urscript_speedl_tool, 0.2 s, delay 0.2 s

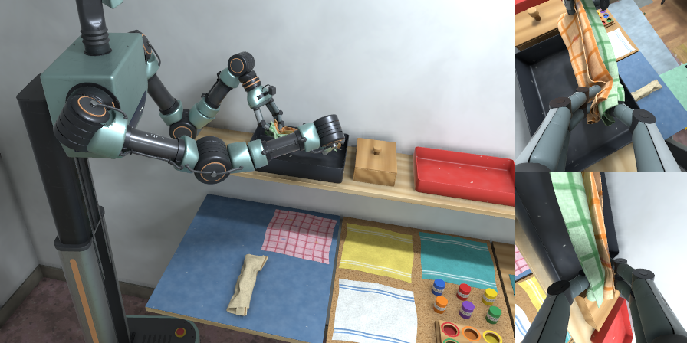R 241 725 1234, 18 59 78, 32 -79 52, 0, tips 0 -8 146, 12 9 148, -12 8 148. L 73 730 1316, 48 81 -34, -68 9 -73, 0, tips 0 8 146, 12 -8 148, -12 -9 147. Base. Camera 1975, 1 56 83, 100 -2 0

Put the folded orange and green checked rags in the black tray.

speedl(in_tool([-0.009, -0.001, 0.003, 0.00, 0.00, 0.00]), a=5) # right
rq_move(255) # right
set_thumb([0.000, 0.000, 0.000]) # right
set_index([0.000, 0.000, 0.000]) # right
set_middle([0.000, 0.000, 0.000]) # right
speedl(in_tool([0.004, -0.003, 0.006, 0.00, 0.00, 0.00]), a=5) # left
rq_move(255) # left
set_thumb([0.000, 0.000, 0.000]) # left
set_index([0.000, 0.000, 0.000]) # left
set_middle([0.000, 0.000, 0.000]) # left
set_base([0.095, -0.031, 0.43])
